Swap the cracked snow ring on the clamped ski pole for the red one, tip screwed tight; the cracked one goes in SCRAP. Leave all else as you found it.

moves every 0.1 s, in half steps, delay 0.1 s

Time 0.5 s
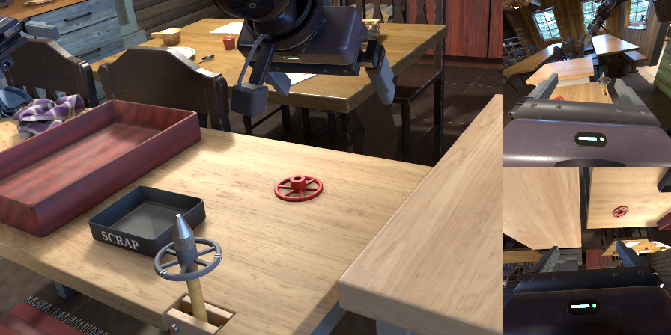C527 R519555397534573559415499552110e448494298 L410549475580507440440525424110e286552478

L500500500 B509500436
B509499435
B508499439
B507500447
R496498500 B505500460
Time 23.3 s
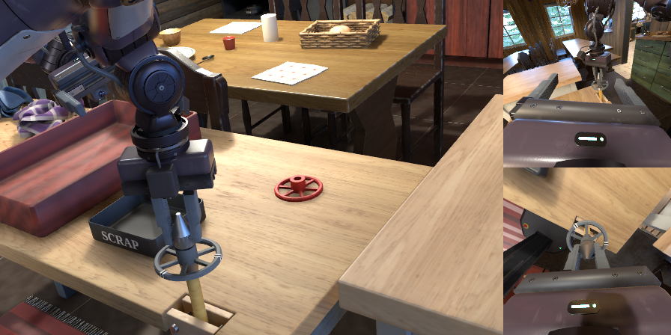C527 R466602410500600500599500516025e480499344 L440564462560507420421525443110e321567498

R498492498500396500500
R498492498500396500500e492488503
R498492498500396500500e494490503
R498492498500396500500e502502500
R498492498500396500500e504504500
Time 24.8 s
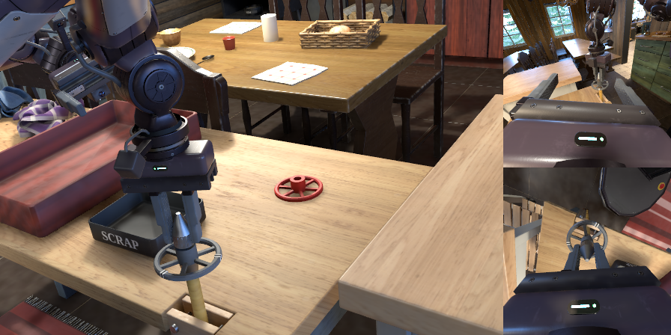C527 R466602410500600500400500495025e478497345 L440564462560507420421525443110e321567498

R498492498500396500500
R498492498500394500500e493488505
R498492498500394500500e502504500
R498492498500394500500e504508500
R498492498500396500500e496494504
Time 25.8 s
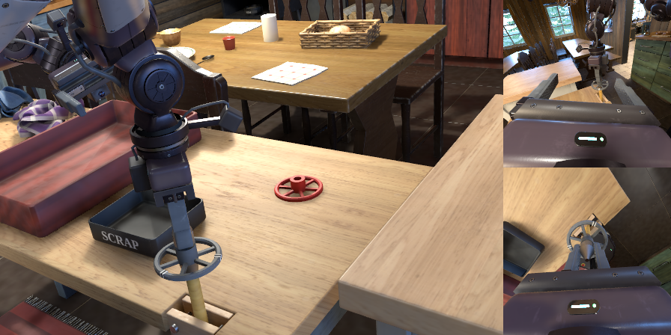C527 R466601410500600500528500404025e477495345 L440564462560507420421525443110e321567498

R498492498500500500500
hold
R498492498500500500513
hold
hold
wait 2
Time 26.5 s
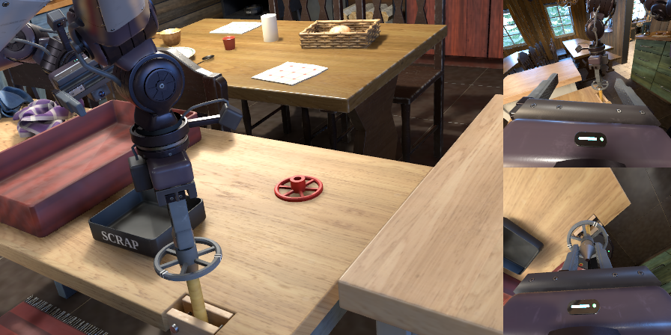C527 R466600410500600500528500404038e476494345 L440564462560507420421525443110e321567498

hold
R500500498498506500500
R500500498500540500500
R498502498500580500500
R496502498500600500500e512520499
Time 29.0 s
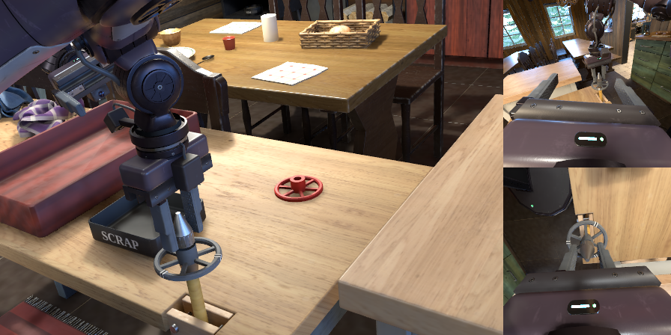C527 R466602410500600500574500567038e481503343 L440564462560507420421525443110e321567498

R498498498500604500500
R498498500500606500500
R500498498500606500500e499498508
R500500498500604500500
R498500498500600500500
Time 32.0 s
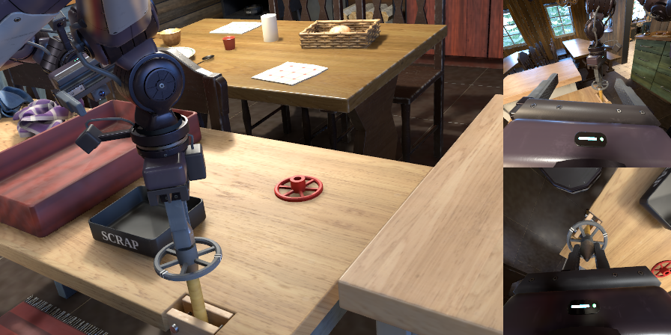C527 R466601410500600500470500595025e478497344 L440564462560507420421525443110e321567498

R498492498500396500500e502504498
R498492498502396500500e498498502
R498492498502394500500e494488503
R498492498500394500500e502502502
R498492498500396500500e504508500
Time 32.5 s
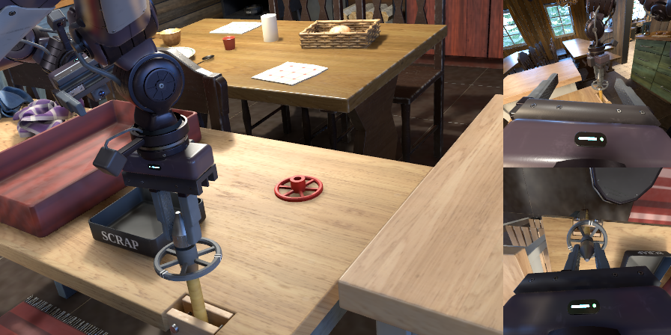C527 R466601410500600500403500525025e478497344 L440564462560507420421525443110e321567498

R498492498500396500500e498496502
R498492498500394500500e498496504
R498492498500394500500e502504500
R498492498500396500500e500500502
R498492498500396500500e493490505
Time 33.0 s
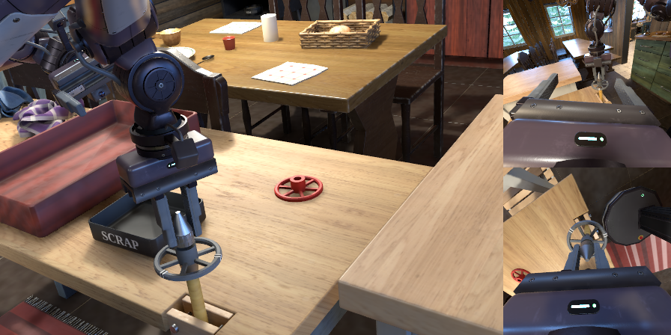C527 R466601410500600500427500431025e478497344 L440564462560507420421525443110e321567498

R498492498500394500500e500500502
R498492498500396500500e504504500
R498492498500396500500e498494504
R498492498500400500500e491486507
R498492498500434500500e493490505
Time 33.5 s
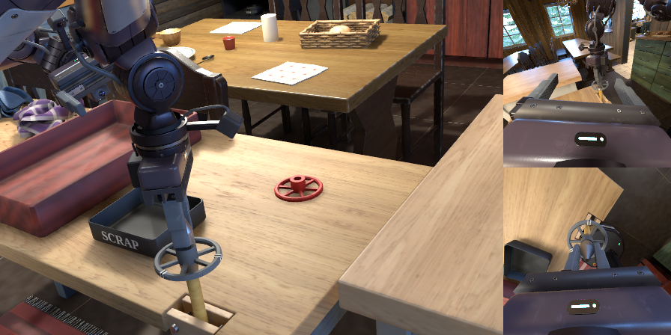C527 R466601410500600500518500402025e477496344 L440564462560507420421525443110e321567498

hold
hold
R498492498500500500500
R498492498500500500513
hold
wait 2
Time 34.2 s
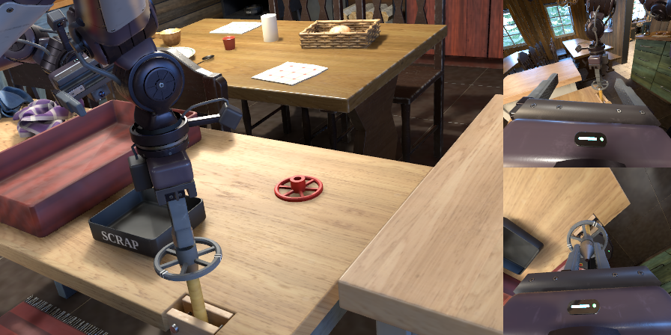C527 R466601410500600500528500404029e477495344 L440564462560507420421525443110e321567498

hold
hold
R500502498500504500500
R498502498500540500500
R498500498500582500500
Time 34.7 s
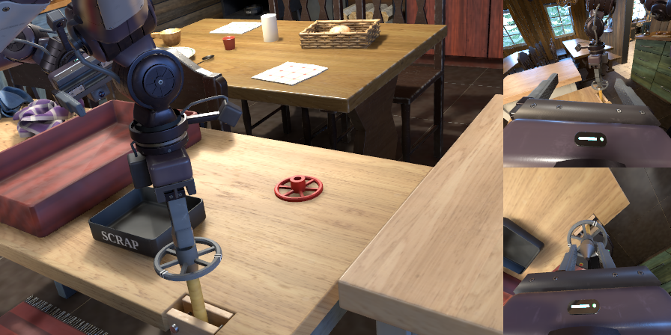C527 R466600410500600500522500403038e477496344 L440564462560507420421525443110e321567498

R498500498500600500500e510518499
R498502498500604500500
R500502498500606500500
R500500498500604500500e510516499
R498500498500604500500
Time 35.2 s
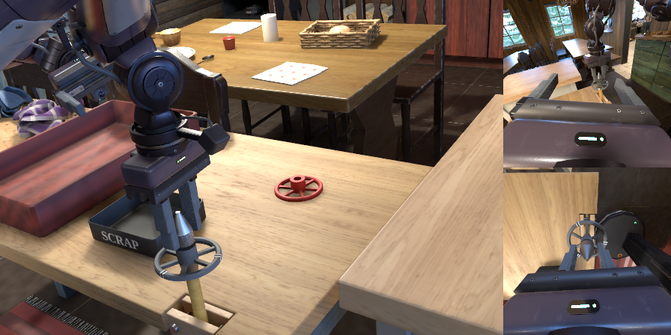C527 R466601410500600500432500426038e480500343 L440564462560507420421525443110e321567498

R498500498500606500500
R498498500500604500500e508514501
R498498498500604500500
R500500498500604498500e508516499
R500500498500606498500e504506502
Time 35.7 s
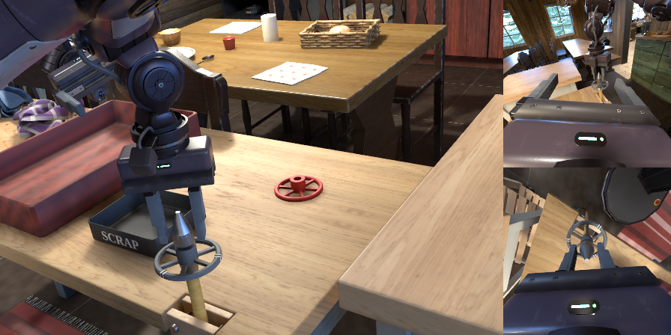C527 R466601410500600500402500518038e482504343 L440564462560507420421525443110e321567498

R498500498500606500500e497492506
R498498500500604500500
R498498498500604500500
R498498498500604500500
R500500498500604500500e500496504
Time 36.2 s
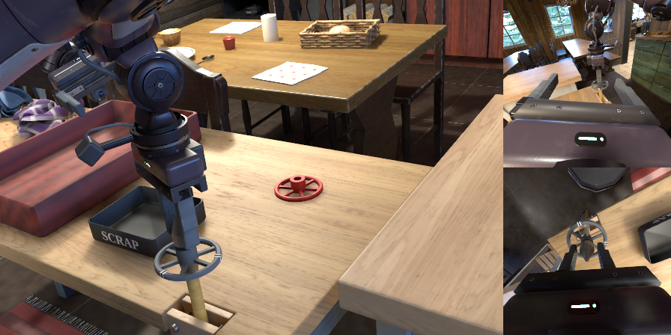C527 R466601410500600500463500593038e482504343 L440564462560507420421525443110e321567498

R500500498500604500500
R498498498500604500500
R498498498500606500500
R498498498500606500500e497496506
R498498500500604500500
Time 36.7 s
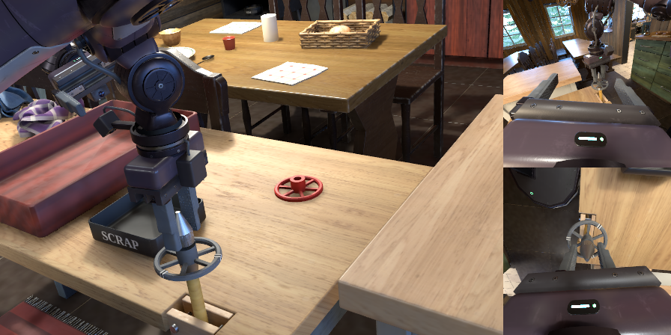C527 R466601410500600500559500580038e481503343 L440564462560507420421525443110e321567498

R498498498500604500500
R498500498500604500500
R500500498500604500500e497494508
R500498498500606500500
R498498498500606500500
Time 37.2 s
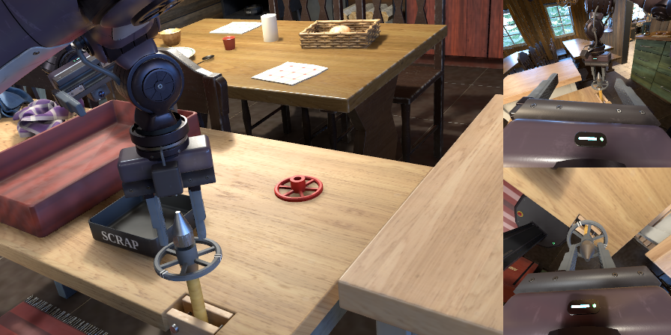C527 R466601410500600500600500493038e481503343 L440564462560507420421525443110e321567498

R498500498500600500500
R498500498500564500500
R498498500500522500500
hold
hold
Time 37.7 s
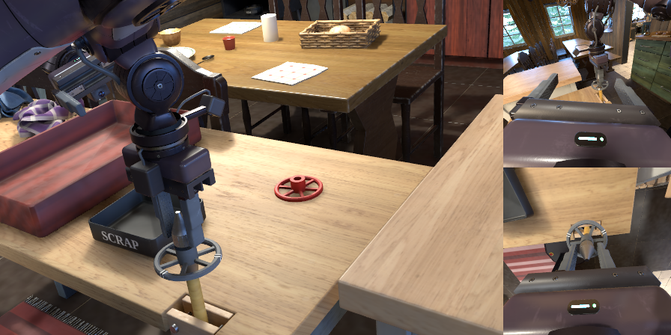C527 R466601410500600500578500438038e482504343 L440564462560507420421525443110e321567498

R500498498500500500462
hold
R498500498
hold
hold
hold
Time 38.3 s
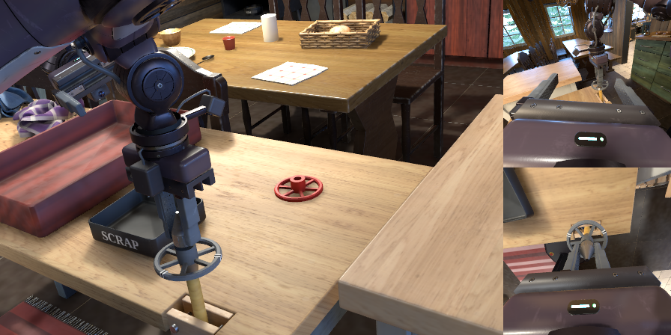C527 R466601410500600500578500438026e482504343 L440564462560507420421525443110e321567498

R500498498500494500500
R500498498500458500500e500502502
R498496498500418500500
R498496498500400500500
R498496498500396500500
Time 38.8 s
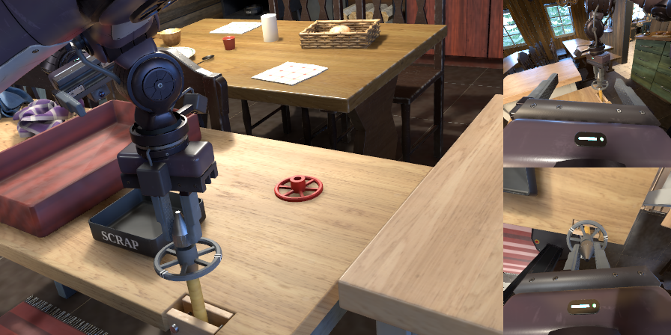C527 R466601410500600500599500486026e481502343 L440564462560507420421525443110e321567499

R498494498500396500500e496490504
R498494498500396500500
R498492498500396500500
R498492498500394500500
R498492498500394500500e493486505
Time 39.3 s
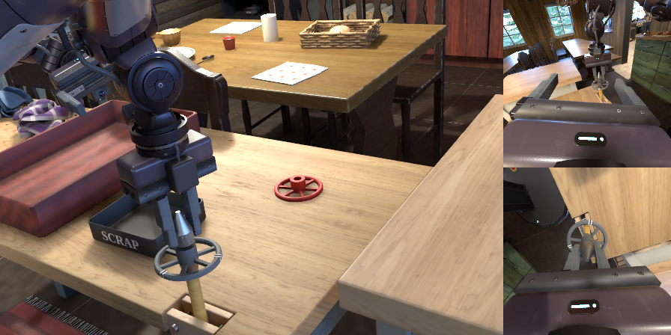C527 R466601410500600500565500576026e479498344 L440564462560507420421525443110e321567498

R498490498500396500500e494488503
R498490498500396500500e491486505
R498490498500396500500e500500500
R498490498500396500500e504504498
R498490498500396500500e498494502
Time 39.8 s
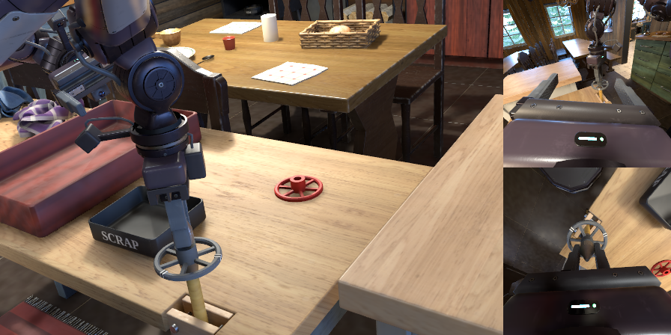C527 R466601410500600500470500595026e478497344 L440564462560507420421525443110e321567498

R498490498500394500500e494488503
R498490498500394500500e500502500
R498490498500396500500e502502500
R498490498500394500500e496492502
R498490498500394500500e500500500
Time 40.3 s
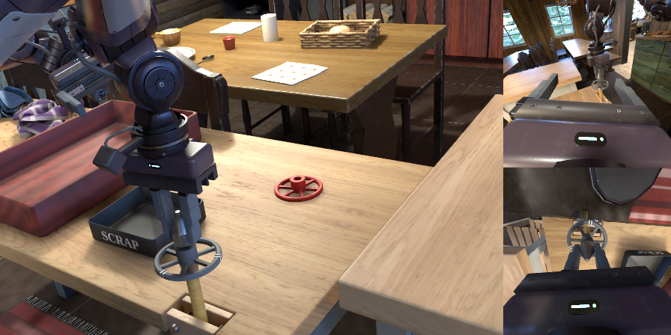C527 R466601410500600500403500525026e478497344 L440564462560507420421525443110e321567498

R498490498500396500500e502504498
R498490498500396500500e498494502
R498490498500394500500e496488504
R498490498500394500500e502502500
R498490498500396500500e502502498
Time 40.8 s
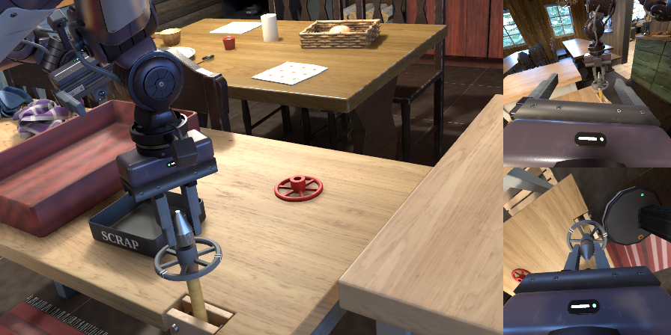C527 R466601410500600500428500431026e478497344 L440564462560507420421525443110e321567498

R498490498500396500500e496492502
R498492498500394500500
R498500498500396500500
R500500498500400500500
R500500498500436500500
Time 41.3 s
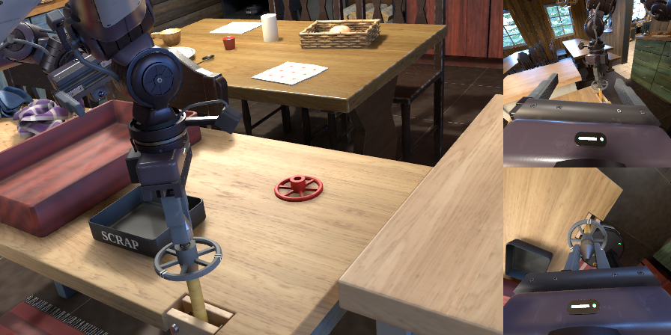C527 R466600410500600500518500402025e475493345 L440564462560507420421525443110e321567498

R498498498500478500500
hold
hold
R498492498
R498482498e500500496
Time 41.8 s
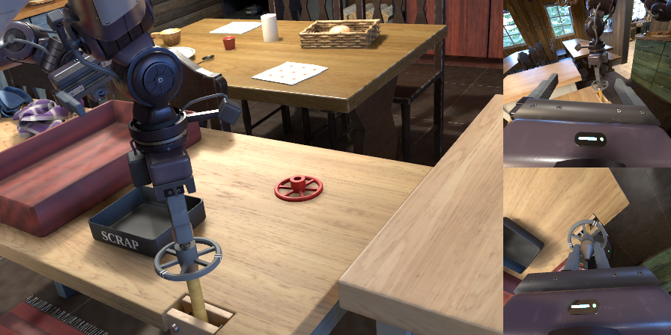C527 R466599410500600500528500404025e475492345 L440564462560507420421525443110e321567498

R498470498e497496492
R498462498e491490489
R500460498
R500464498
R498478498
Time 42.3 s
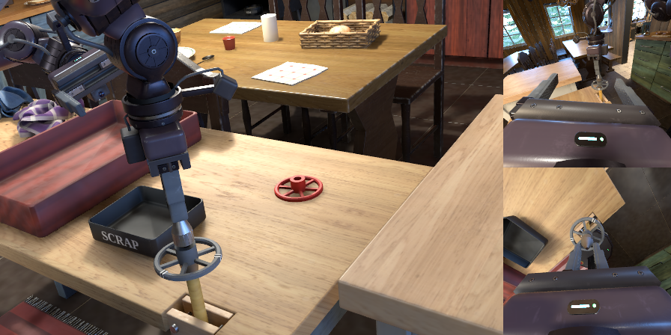C527 R466590410500600500528500404008e472490340 L440564462560507420421525443110e321567498

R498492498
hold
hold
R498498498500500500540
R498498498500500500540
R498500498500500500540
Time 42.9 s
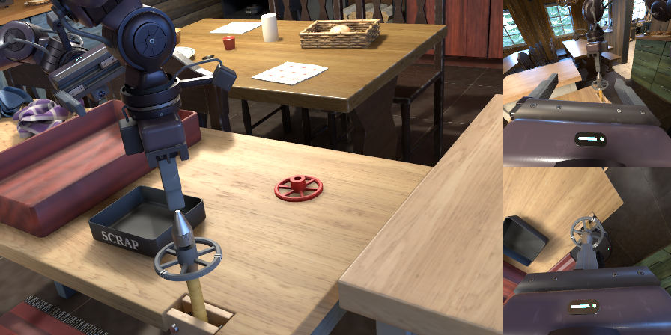C527 R466589410500600500528500404002e472489340 L440564462560507420421525443110e321567498

R498500498500500500540
hold
hold
R500500498500502500500
R500506498500510500500
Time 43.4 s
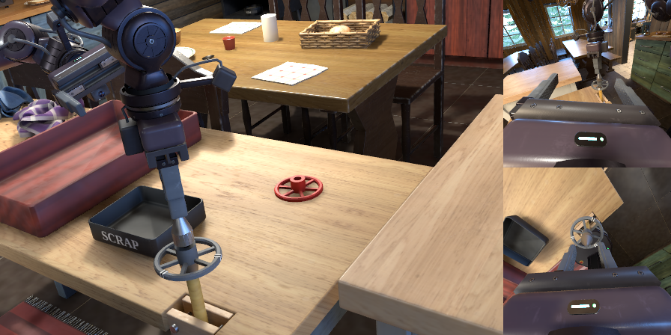C527 R466589410500600500527500404042e472489340 L440564462560507420421525443110e321567498

R498514498500518500500
R498520498500524500500
R498524498500530500500
R498526498500532500500
R500526498500532500500
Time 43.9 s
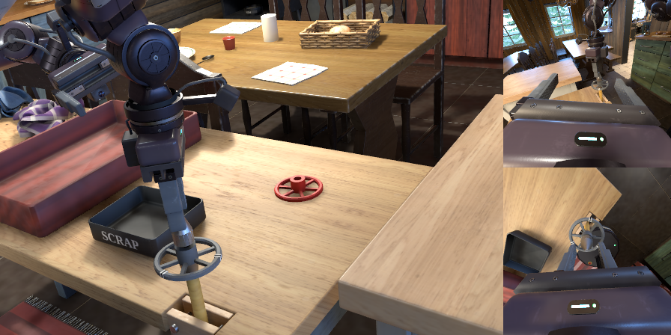C527 R465595410500600500503500400042e474492343 L440564462560507420421525443110e321567498

R500524498500530498500
R498522498502528500500
R498518500502522500500
R498512498500514500500
R498504498500508500500
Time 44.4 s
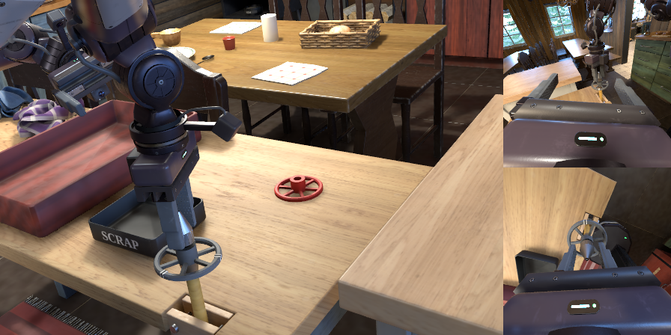C527 R466601410500600500480500402042e477495345 L440564462560507420421525443110e321567498

hold
hold
R500498498500498500460
R500500498500498500460e504506504
R498500498500500500460e504506504
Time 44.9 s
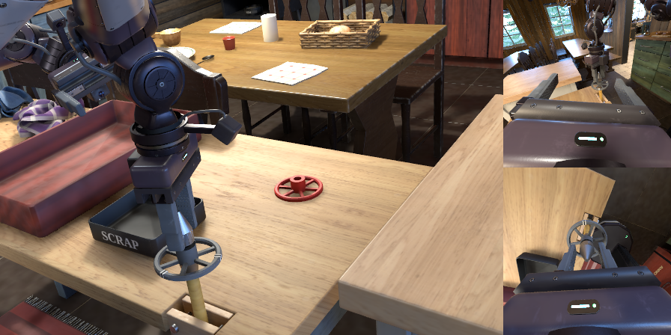C527 R466601410500600500479500402042e477495345 L440564462560507420421525443110e321567498

Re502504504
R498498498500500500468
hold
R498498498500498500500
R498496498500492500500
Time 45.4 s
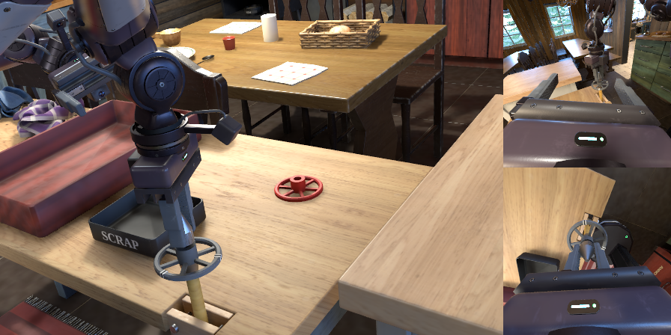C527 R466601410500600500479500402025e477495344 L440564462560507420421525443110e321567498

R498494498500482500500
R498492498500472500500
R498490498500464500500
R498492498500462498500
R498498498500464498500
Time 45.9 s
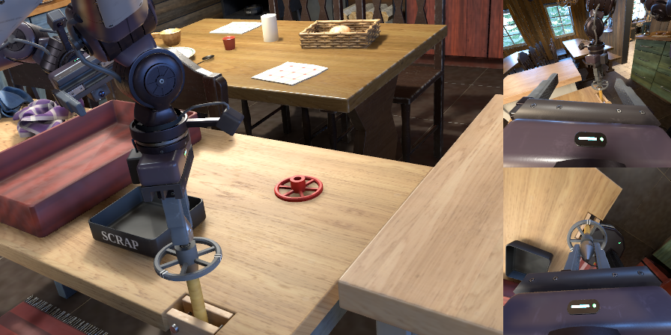C527 R466600410500600500505500400026e476493345 L440564462560507420421525443110e321567498

R498498498500464500500e502500504
R498498498500466502500
R498498498500480502500
R498498498500494500500
hold
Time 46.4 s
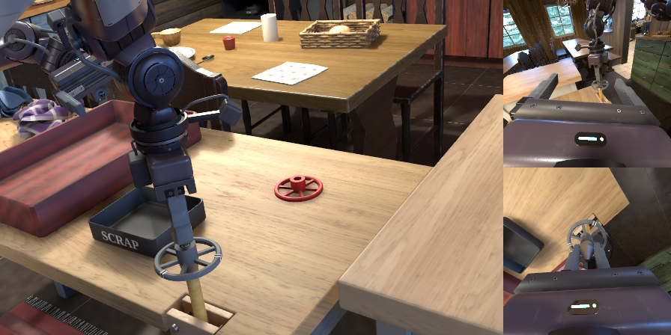C527 R466600410500600500528500404026e476493345 L440564462560507420421525443110e321567498

hold
R498492498
R498482498
R498470498
R498460498
R500458498
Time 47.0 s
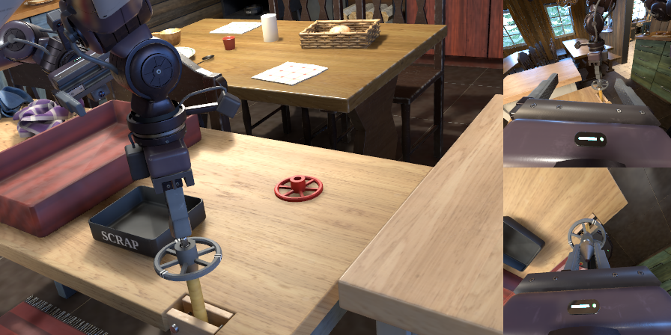C527 R465595410500600500528500404026e473490342 L440564462560507420421525443110e321567498

R500462500
R500478500
R498492498
hold
hold
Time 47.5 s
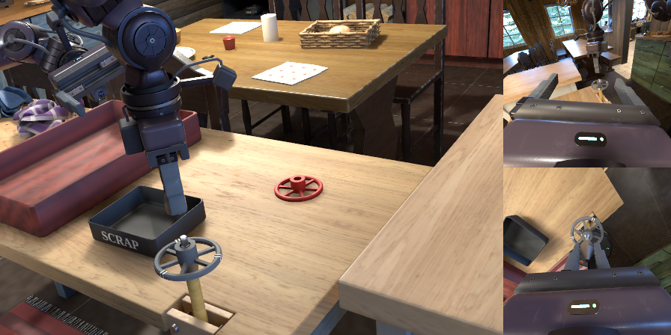C527 R466589410500600500528500404026e472489340 L440564462560507420421525443110e321567498

R523498497500510500500 L506508481503492508460
R547496497500520500500 L513516461506484517460
R561494495500528500500 L518520450505478523460
R569494494500532500500e510514497 L520524446507474525500
R573494494500534498500 L519526444509474525460
